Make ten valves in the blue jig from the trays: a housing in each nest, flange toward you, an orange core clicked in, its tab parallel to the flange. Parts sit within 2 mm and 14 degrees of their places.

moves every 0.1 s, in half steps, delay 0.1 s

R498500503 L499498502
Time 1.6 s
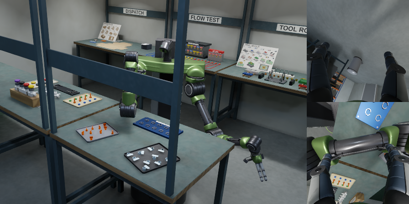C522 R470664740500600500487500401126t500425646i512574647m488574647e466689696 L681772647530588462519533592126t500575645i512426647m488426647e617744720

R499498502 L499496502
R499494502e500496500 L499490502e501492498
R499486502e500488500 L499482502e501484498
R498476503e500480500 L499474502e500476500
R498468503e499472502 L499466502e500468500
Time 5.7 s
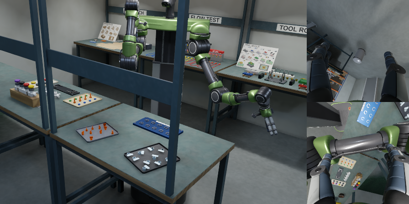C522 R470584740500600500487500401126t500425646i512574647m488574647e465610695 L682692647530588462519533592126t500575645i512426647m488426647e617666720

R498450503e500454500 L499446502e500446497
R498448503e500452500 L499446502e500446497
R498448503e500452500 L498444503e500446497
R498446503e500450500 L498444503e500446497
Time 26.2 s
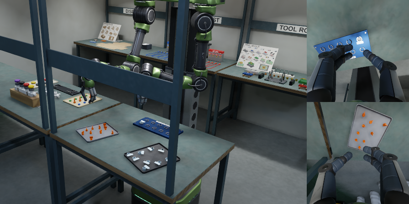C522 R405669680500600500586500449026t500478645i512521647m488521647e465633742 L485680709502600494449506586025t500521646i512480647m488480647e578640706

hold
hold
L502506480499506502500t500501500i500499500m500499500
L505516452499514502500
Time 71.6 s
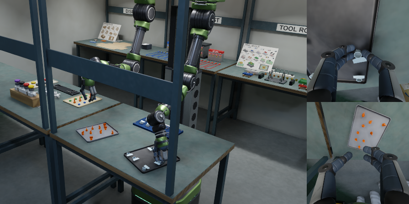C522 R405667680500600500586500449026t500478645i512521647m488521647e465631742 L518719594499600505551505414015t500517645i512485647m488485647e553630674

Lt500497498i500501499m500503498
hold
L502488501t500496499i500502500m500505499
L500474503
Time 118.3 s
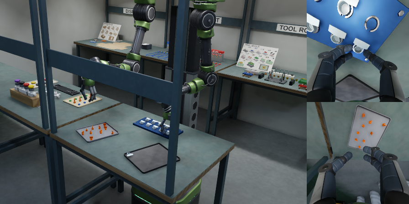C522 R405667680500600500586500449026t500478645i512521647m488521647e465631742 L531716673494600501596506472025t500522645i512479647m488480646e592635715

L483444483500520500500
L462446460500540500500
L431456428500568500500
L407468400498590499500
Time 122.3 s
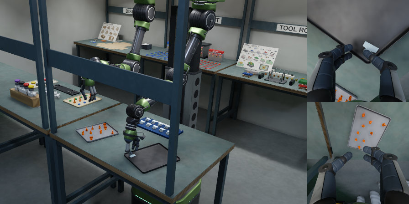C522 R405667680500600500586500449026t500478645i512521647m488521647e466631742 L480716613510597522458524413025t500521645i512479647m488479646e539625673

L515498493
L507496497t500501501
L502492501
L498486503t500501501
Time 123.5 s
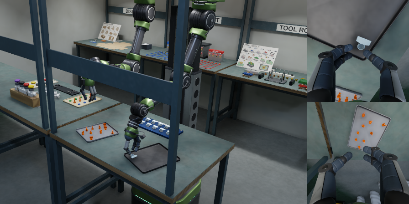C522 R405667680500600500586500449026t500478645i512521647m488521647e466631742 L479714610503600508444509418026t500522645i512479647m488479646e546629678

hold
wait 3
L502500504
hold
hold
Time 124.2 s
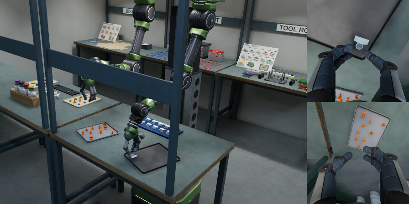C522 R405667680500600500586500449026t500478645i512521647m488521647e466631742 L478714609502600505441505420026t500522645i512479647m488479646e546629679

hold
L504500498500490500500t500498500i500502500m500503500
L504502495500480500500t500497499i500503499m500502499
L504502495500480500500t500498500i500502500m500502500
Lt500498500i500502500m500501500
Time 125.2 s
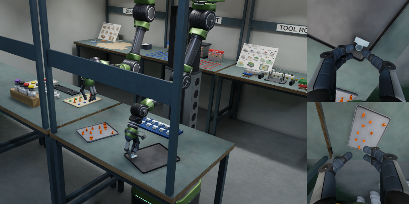C522 R405667680500600500586500449026t500478645i512521647m488521647e466631742 L479715608501600505449505414020t500519645i512482647m488482646e545629678

L502512501
L502520501
L502522501
L502518501
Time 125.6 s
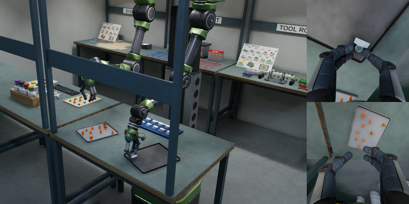C522 R405667680500600500586500449026t500478645i512521647m488521647e466631742 L479717608501600505449505414021t500519645i512481647m488482646e545629678

hold
hold
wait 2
Lt500496500i500505500m500504500
hold
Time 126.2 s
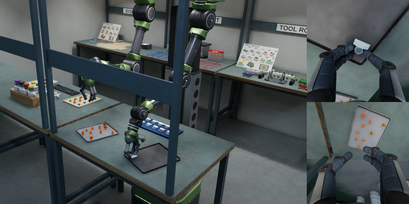C522 R405667680500600500586500449026t500478645i512521647m488521647e466631742 L479719608501600505449505414020t500519645i512481647m488482646e544628677

Lt500496500i500505500
Lt500499500i500501500m500499500
Lt500497499i500503499m500501500
Lt500496498m500501499
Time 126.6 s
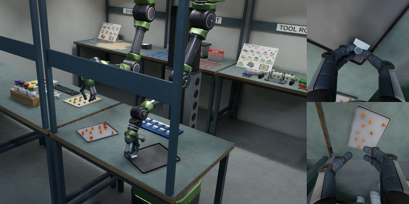C522 R405667680500600500586500449026t500478645i512521647m488521647e466631742 L479719608501600505449505414015t500517646i512485647m488486646e544628677

L500492503t500495498i500504498m500503499
L502478501
L509458511500494500500
L523444529503480500500t500497500i500505499
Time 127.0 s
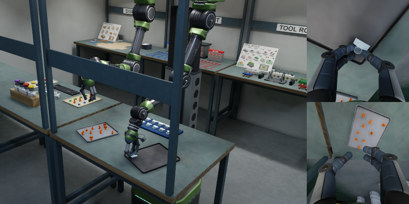C522 R405667680500600500586500449026t500478645i512521647m488521647e466631742 L479718608501600505449505414013t500516645i512484647m488487645e544628677

L548442560505460496500
L573452593506440495500
L595468618509426494500
L605482631509418494500
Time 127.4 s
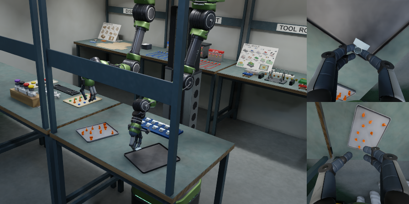C522 R405667680500600500586500449026t500478645i512521647m488521647e466631742 L485709616501600508465508407012t500516645i512484647m488488645e552633686

L610492634512416494500
L612498635514414495500
L612500635514414498500
L612500635514414498500
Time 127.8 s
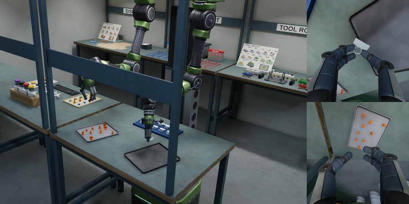C522 R405667680500600500586500449026t500478645i512521647m488521647e465631742 L502707638499599514512514402012t500515645i512484647m488488645e568638702

L611500637513416499500
L611500637513416502500
L612504638513416502500
L612510638514416505500
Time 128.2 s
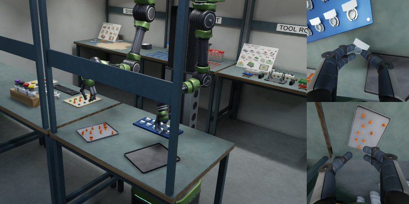C522 R405667680500600500586500449026t500478645i512521647m488521647e465631742 L521707660490598518556520420012t500515645i512484647m488488645e586637715

L600520624512422504500
L580526600509436504500
L555526567506454502500
L530518537
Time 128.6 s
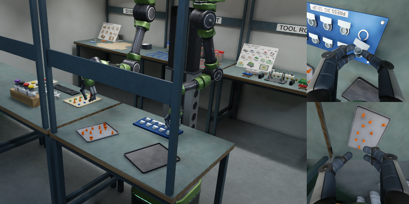C522 R405667680500600500586500449026t500478645i512521647m488521647e465631742 L537709681479596517585527454012t500515645i512484647m488488645e604630726

hold
L504502505502498501500
hold
hold
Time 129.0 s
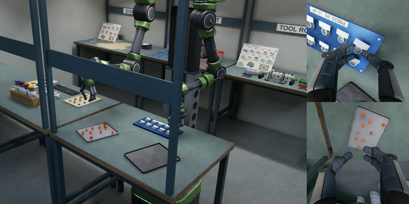C522 R405667680500600500586500449026t500478645i512521647m488521647e465631742 L541712685477596516589527464012t500515645i512484647m488488645e607629728

L502512501503492500500
L500524500504486498500
L501526498
L501520498501492498500
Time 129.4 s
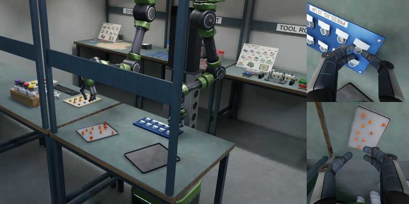C522 R405667680500600500586500449026t500478645i512521647m488521647e465631742 L541713685476596517590528466012t500515645i512484647m488488645e606629728

L502510501493498490500
L498506506484498481500t500497499i500506498m500501500
L494504508477500474500
L493504507474500471500
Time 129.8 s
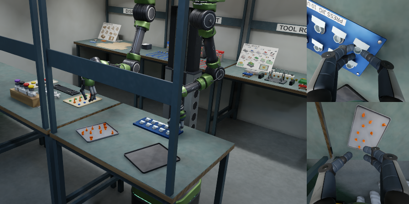C522 R405667680500600500586500449026t500478645i512521647m488521647e465631742 L541716685481597513593523470012t500515645i512484647m488488645e606630725

L495502506479502478500
L496502505
hold
hold
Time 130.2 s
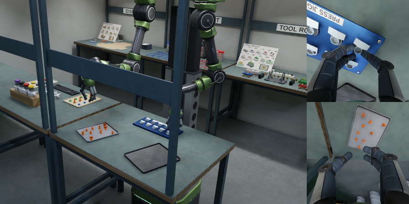C522 R405667680500600500586500449026t500478645i512521647m488521647e465631742 L540716686494600501594507467012t500515645i512485647m488489645e605632716

hold
L502500501
hold
hold
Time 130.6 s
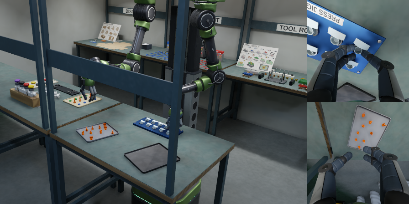C522 R405667680500600500586500449026t500478645i512521647m488521647e465631742 L540716686494600501594506467012t500516645i512485647m488489645e605632716

hold
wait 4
Ri500499500m500499500
Rt500504500i500495500m500495500 Lt500498499i500502499
Lt500501500i500499500
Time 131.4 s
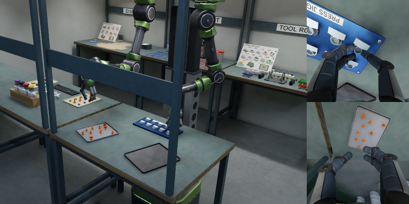C522 R405667680500600500586500449026t500478645i512521647m488521647e465631742 L540716686494600501594506467012t500516645i512485647m488489645e605632716

Rt500504500i500495500m500495500 Lt500502500i500498500m500498500
Rt500504501i500496500m500496500 Lt500503500i500497500m500496500
Rt500503499i500497499m500497499 Lt500504500i500496500m500495500
Rt500510496i500491497m500491497 Lt500504500i500497500
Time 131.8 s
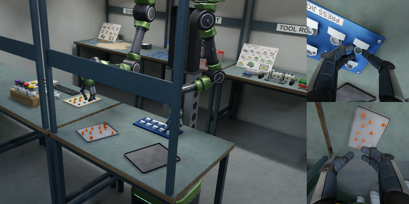C522 R405667680500600500586500449016t500482645i512515647m488515647e465631742 L540716686494600501594506467015t500517645i512483647m488487645e605632716

Rt500501500i500499500m500499500
Lm500497501
Lm500497501
L502498501m500497501
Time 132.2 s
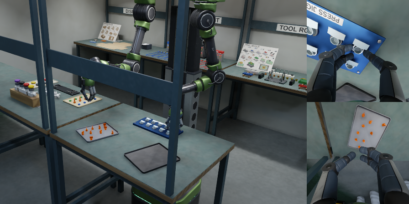C522 R405667680500600500586500449008t500486645i512512646m488512646e465631742 L540716686494600501594506467022t500521645i512480647m488484645e605632716

R510508500500492500500i500501500m500501500 L502484501
R521524498498482499500i500501500m500501500 L502462501
R544550495497466498500 L509440491498498503500m500499500
R567574489496450495500 L519428474494496505500
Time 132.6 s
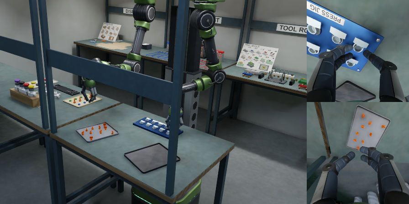C522 R407669680501600500589499454012t500485645i512514647m488514647e466631743 L540712685494600501594506467024t500521645i512480647m488481646e606631716

R584594487497438493500 L537434445496492502500
R593604484497434493500 L553450413501488496500
R593608484497432493500 L567472391504486491500
R593610484497432493500 L574486378503486490500
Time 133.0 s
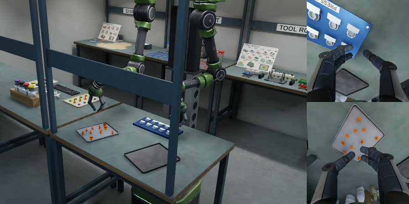C522 R420685677504600500599496487012t500485645i512514647m488514647e473635750 L546702675493600500596506472024t500521645i512480647m488480646e607630724

R592604483499432492500 L577496373500486490500
R595592482500432493500 L578500372499486492500
R585582485500438493500 L572500387497488493500
R568578488499450494500 L560500410499490494500
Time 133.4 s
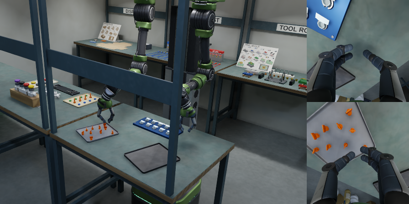C522 R436702674508600503596491526012t500485645i512514647m488514647e478636757 L559701655498600501598502480024t500521645i512480647m488480646e590633730

R544562495501466496500 L541498443498492496500
R523536499500482497500 L521498471
hold
hold
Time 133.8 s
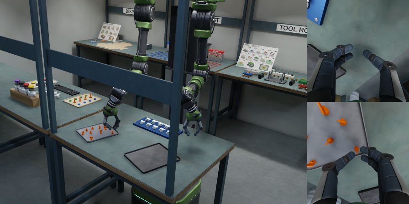C522 R443711672510599505589489544012t500485645i512514647m488514647e480637758 L565701645499600501599501484024t500521645i512480647m488480646e582635726

R500500503
hold
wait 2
L500500500
L497500500
